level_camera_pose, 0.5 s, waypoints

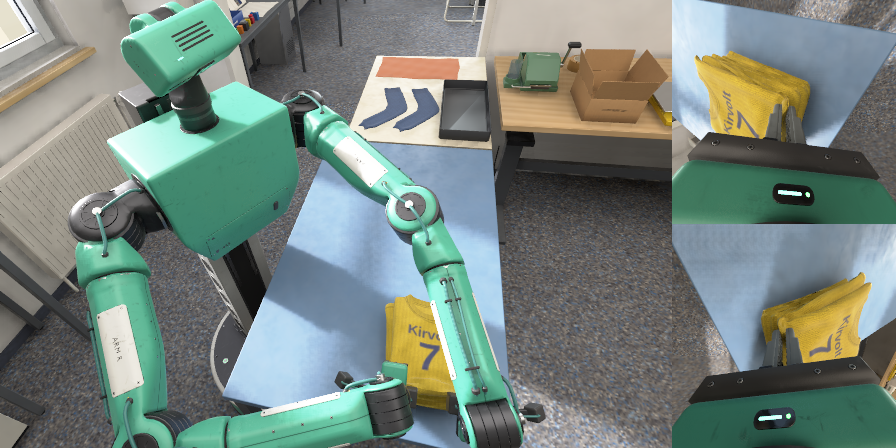R 62 822 302, 15 86 48, 17 -50 85, 7. L 194 821 276, 5 86 50, -18 50 -85, 8. Base. Camera 910, -6 72 69, 100 8 0
R515705325515586548517450585007 L549705319505586550482550415008 B500500500

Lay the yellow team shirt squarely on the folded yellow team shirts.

R515706325515587547518450585024 L549705319506587549482549415024 B501500500
